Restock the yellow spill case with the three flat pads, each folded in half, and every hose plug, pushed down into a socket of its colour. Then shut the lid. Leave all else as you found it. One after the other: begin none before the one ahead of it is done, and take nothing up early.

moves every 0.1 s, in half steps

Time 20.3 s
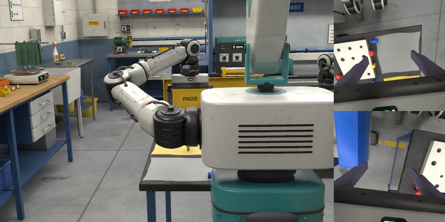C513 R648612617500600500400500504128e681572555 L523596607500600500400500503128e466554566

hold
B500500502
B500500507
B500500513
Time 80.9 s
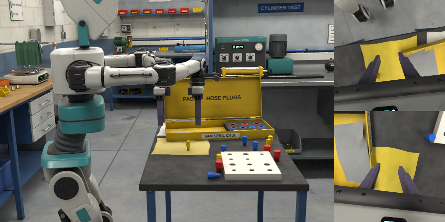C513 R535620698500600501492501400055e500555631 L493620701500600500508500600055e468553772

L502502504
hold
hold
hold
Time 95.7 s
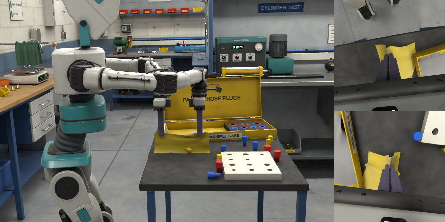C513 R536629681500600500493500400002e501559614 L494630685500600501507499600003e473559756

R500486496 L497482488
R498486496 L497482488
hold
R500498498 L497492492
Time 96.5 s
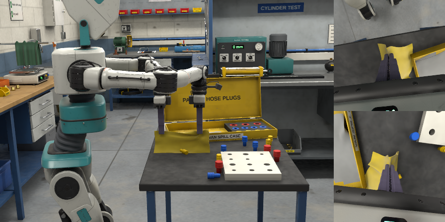C513 R536627680500600500493500400002e501558613 L494627684500600501507499600003e474558756

hold
hold
hold
hold
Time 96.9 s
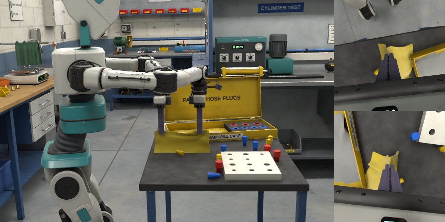C513 R536627680500600500493500400002e501558613 L494627684500600501507499600003e474558756

hold
R499494508 L498490504e499486508
R500488518 L497484512e496486518
R500484522 L497480516
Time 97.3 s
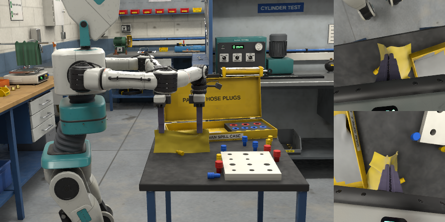C513 R536626681500600500493500400002e501558615 L494627685500600501507499600003e473557757

R500484522 L498482518
R500486520 L498482518
R500486520 L498482518
R500488520 L498486520
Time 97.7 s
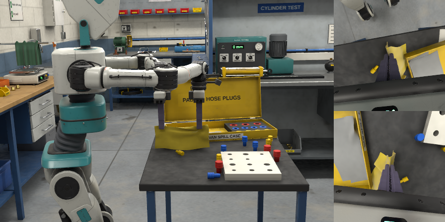C513 R536623687500600500493500400002e502556620 L494623690500600500507500600003e472555762

R500490522 L498486520
R502490522 L500486520
R500490522 L500488520
R500490522 L498488522
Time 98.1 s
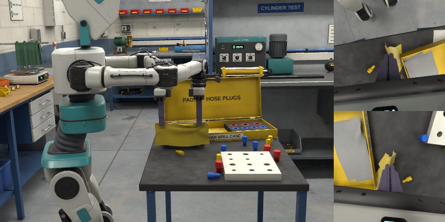C513 R536620691500600500493500400002e502555625 L494621695500600500507500600003e471554766

R500490522 L498488522
R502490520 L500488520
R500492518 L498490518
R500494518 L499490516
